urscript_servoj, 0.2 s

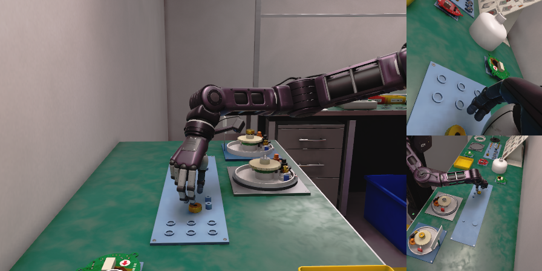R joints 66 27 -66 71 89 -65 -41, 570 -39 48, 0 -1 -100, 25 97 -1, 37, tips 12 14 104, 20 64 106, 5 64 105, -8 34 55, -18 33 50. Torso joints 594. Base. Camera 446 591 332, 16 -96 -24, -99 -16 -1
servoj([1.1526, 0.4655, -1.1510, 1.2398, 1.5477, -1.1424, -0.7109])
rq_move(137)
set_thumb([0.012, 0.014, 0.104])
set_index([0.020, 0.064, 0.106])
set_middle([0.005, 0.064, 0.105])
set_ring([-0.008, 0.034, 0.055])
set_little([-0.018, 0.033, 0.050])
set_torso([0.594])
set_base([0.000, 0.000, 0.0000])

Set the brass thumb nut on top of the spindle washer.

servoj([1.1193, 0.4733, -1.1464, 1.2394, 1.5445, -1.1141, -0.7368])
set_thumb([0.013, 0.015, 0.104])
set_index([0.020, 0.063, 0.105])
set_ring([-0.008, 0.034, 0.056])
set_little([-0.018, 0.033, 0.049])
